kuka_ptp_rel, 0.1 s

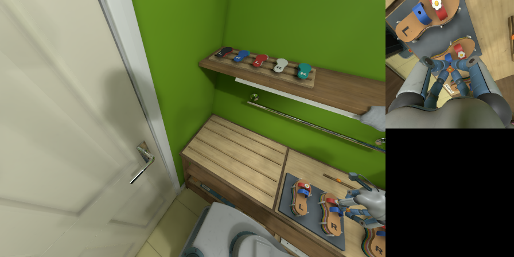R joints 75 -55 10 117 0 54 55, 414 -273 892, 0 0 -100, 26 -97 0, 14, tips 0 -16 157, 17 0 157, 0 17 157, -16 0 157. Torso joints 529. Base. Camera 4 205 1497, 53 35 -77, 55 -83 0

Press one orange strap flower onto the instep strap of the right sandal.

PTP_REL {A1 1.52, A2 -2.03, A3 1.21, A4 -0.63, A5 0.05, A6 -0.59, A7 0.47}
GRIP(0.3)
